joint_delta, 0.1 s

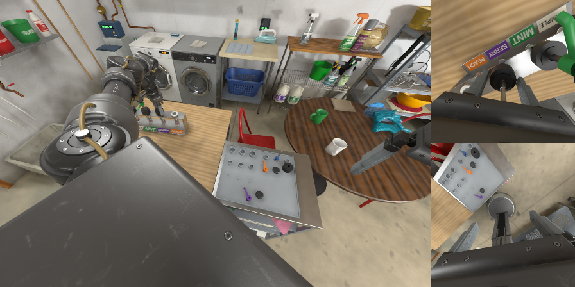R joints 157 15 -125 126 -40 45 -159, 367 -123 1359, 0 0 -100, 0 -100 0, 110. L joints 79 64 -108 28 -71 22 51, 397 777 1003, 0 0 -100, 13 99 0, 61. Torso joints 903. Base. Head 42 53. Camera 106 50 1591, 45 40 -80, 66 -75 0

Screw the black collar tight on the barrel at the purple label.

R501500500499500502500500 L492498529486485484771500 B500500500
